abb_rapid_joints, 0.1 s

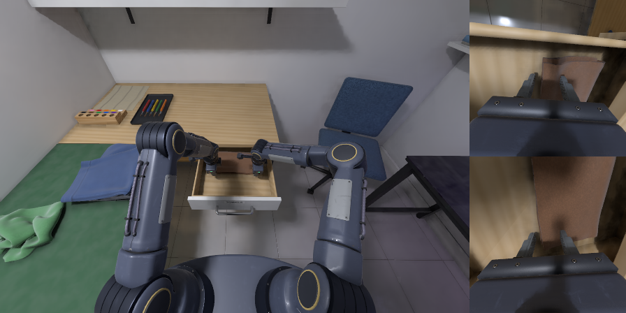R joints 16 71 40 80 -84 55 -32, 606 -111 721, 26 0 -97, 97 -1 26, 50. L joints -16 64 -14 79 -21 28 116, 609 110 721, 26 0 -97, 97 -1 26, 50. Torso joints 451. Base. Head 0 49. Camera 52 -1 1462, 66 0 -75, 0 -100 0
T_ROB_R: MoveAbsJ [16.2,70.5,39.8,79.8,-84.3,54.6,-32.1], vmax, fine, tool0;
T_ROB_R: g_MoveTo 49.6;
T_ROB_L: MoveAbsJ [-15.7,63.7,-13.6,79.1,-21.4,27.6,115.8], vmax, fine, tool0;
T_ROB_L: g_MoveTo 50.2;
Set_torso [451.3];
Set_base [0.0,0.0,0.0];
Set_head [0.0,48.8];

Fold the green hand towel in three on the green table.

T_ROB_R: MoveAbsJ [16.5,70.2,40.4,80.5,-81.4,56.7,-33.5], vmax, fine, tool0;
T_ROB_L: MoveAbsJ [-15.2,62.8,-12.2,80.1,-21.2,30.5,115.3], vmax, fine, tool0;
